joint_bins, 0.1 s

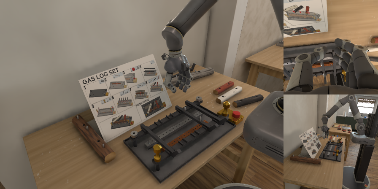R joints -1 24 6 114 -25 53 104, 536 21 140, -3 -10 -99, -23 -97 11, 20, tips 0 -23 176, 30 20 178, 0 21 178, -30 20 178. Torso joints 756. Base. Camera 14 698 644, 64 -54 -54, -67 -74 -6

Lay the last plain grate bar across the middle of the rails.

128 128 128 128 128 128 128 34 128 128 128 128 128 128 128 128 128 128 128 128 128 132 128 128
